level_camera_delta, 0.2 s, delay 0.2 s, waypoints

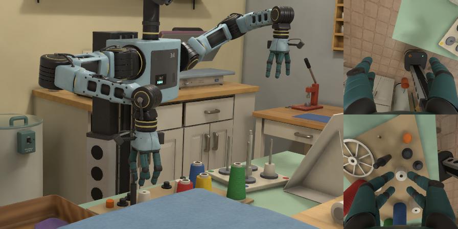R -60 439 1368, -1 100 0, -45 0 90, 25, tips 19 -21 131, 19 21 131, -19 21 131, -19 -21 131. L 417 209 2008, 0 100 0, -49 0 -87, 112, tips 19 66 131, 19 -66 131, -19 -66 131, -19 66 131. Base. Camera 524, 1 19 98, 100 -3 0

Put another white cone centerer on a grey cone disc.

R500507501500500500501t500500500i500500500m500500500r500500500 L500500500500500500500 B500501500
